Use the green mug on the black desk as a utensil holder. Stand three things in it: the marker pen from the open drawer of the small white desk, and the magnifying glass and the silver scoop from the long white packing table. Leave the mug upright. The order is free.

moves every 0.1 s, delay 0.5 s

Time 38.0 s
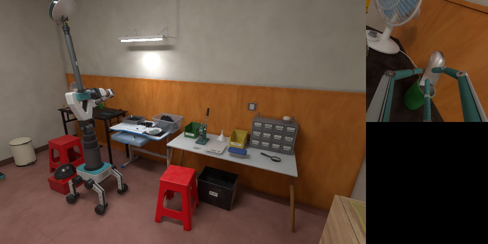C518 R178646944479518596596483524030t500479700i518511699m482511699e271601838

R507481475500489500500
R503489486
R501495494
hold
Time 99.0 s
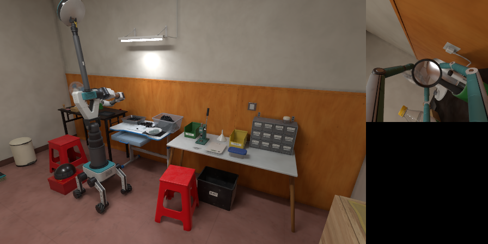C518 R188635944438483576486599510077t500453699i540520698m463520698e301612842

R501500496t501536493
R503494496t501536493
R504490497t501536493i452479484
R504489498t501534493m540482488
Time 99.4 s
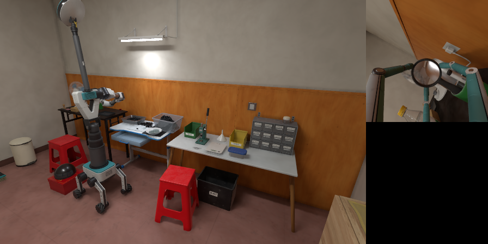C518 R187635944438483577486599510077t500452699i540520698m463519698e301613842

R506491500499500502500t501533494m541481488
R509493502498500504500t501531494m542479487
R509496504t501530494
R507497504t501530494
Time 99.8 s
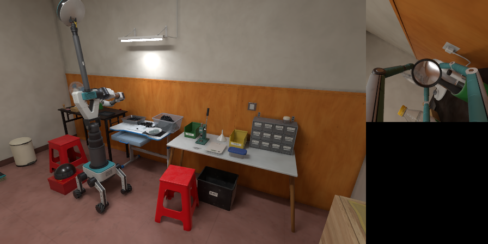C518 R188635944438484577487599510077t500453699i540521698m462520699e302612842

R504498502t501530494i454473484m543480487
R501497499t501530494i454472484
R498496496t501530494i453471483m544481487
R495495493t501530494
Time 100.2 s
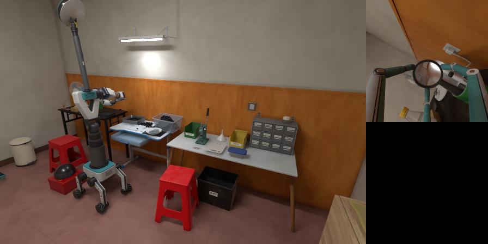C518 R189633945438484577486599508077t500457699i539525698m462523699e304611842

R493495491t501530494i455472484
R493496491t501530494m543481487
R495497494t501530494
Rt501530494
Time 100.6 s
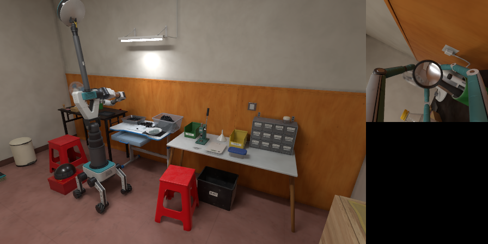C518 R191633946438484577484598507077t500457699i538525698m461522699e305610842

Rt501530495i453474485
Rt501530494m541479488
Rt501530494
Rt501530494
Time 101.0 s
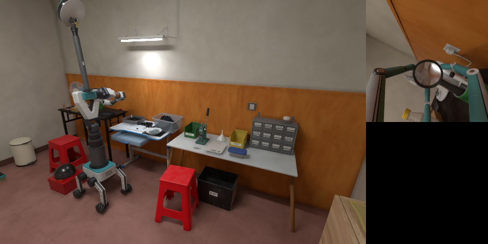C518 R189632945438484577484598507077t500457699i540524698m462524699e304610842

Rt501530494
Rt501530494i452475485
R500498497t501530494m541478487
Rt501530494
Rt501530494
Rt501530494
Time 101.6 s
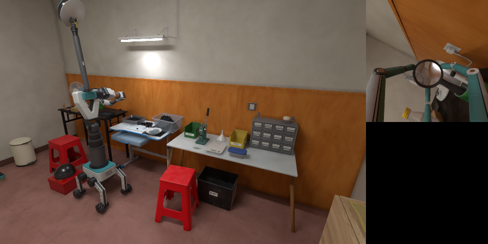C518 R189632944438484577484598507077t500457699i541524698m463524699e304611842

Rt501530494
Rt501530494
Rt501530494
R501498497501500502500t501530494
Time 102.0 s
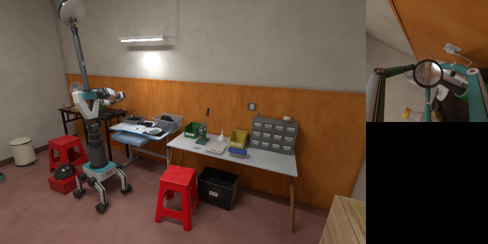C518 R189632944438484577484598508077t500457699i540524698m463524699e304611842

R502498496502500503500t501530494i452475485
R503499494503500505500t501530494
R503499494503500506500t501530494
R504500494504500506500t501530494m541477487
R503500494504499506500t502530494
R502502494503499505500t502530494i452475485
R500505496t502530494
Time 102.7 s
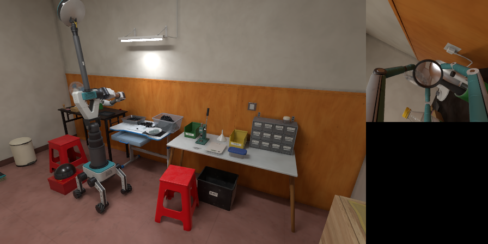C518 R189632944438483577483598509077t500457699i540524698m463524699e304611842

R499507498501500502500t502530494
R498509499t502530494
R497509500500500500500t502530494
R496509500499500499500t501530494m541478487
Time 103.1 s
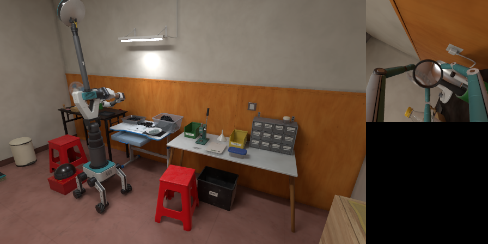C518 R190632943439475576477596513077t500457699i540524698m463524699e303613842

R497507500498500498500t501531494i451474484
Rt501531494i450474483
R498504499t501531494i450474483m541480488
Rt501532494
